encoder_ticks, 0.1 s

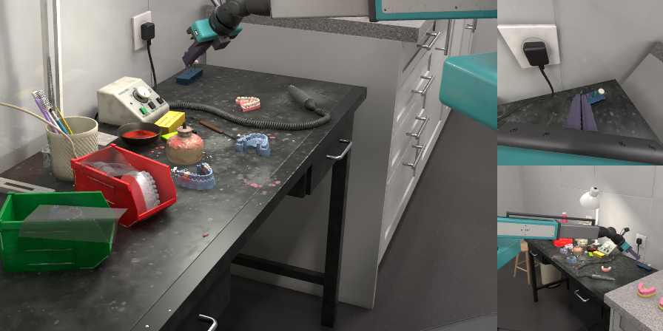R joints -33 80 220 -17 -35 22, 846 468 72, 69 26 -67, 35 -94 0, 1. Torso joints 617. Camera -851 1007 587, 84 -35 -42, -38 -93 2
1671,2963,220,1859,1654,2302,1,617

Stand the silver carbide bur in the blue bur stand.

1672,2949,225,1842,1671,2321,0,617
